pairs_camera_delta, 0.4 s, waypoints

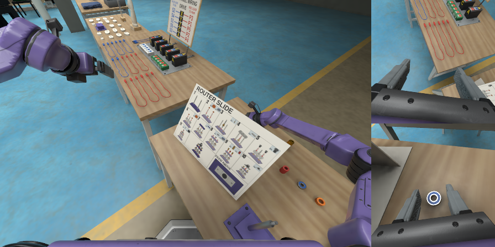R 269 -3 798, -65 10 76, 54 -65 54, 54. L -311 -171 489, -5 -9 99, 100 -5 4, 94. Base. Head 0 50. Camera 635, 0 -64 -77

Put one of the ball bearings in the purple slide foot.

R: position x=+0 y=+2 z=+3 rotation rx=+0.2 ry=-0.1 rz=+0.2 grip=-5 | L: position x=+0 y=+0 z=+0 | base forward=+0 left=+0 turn_left=+0.0
